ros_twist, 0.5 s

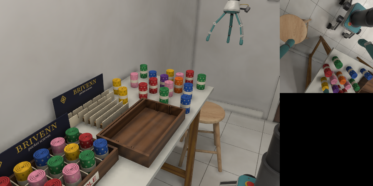R 355 -375 229, 2 23 -97, 3 97 23, 175, tips 0 -96 200, 83 48 200, -83 48 200. Base. Camera 199 876 531, 43 -78 -46, -88 -47 -2

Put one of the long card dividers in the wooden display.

twist: {linear: {x: 0.050, y: 0.172, z: -0.030}, angular: {x: 0.34, y: -0.06, z: 0.28}}
gripper: {position: 0.175}
thumb: {thumb_x: 0.000, thumb_y: 0.000, thumb_z: 0.000}
index: {index_x: 0.000, index_y: 0.000, index_z: 0.000}
middle: {middle_x: 0.000, middle_y: 0.000, middle_z: 0.000}
cmd_vel: {linear: {x: 0.000, y: 0.000}, angular: {z: 0.000}}
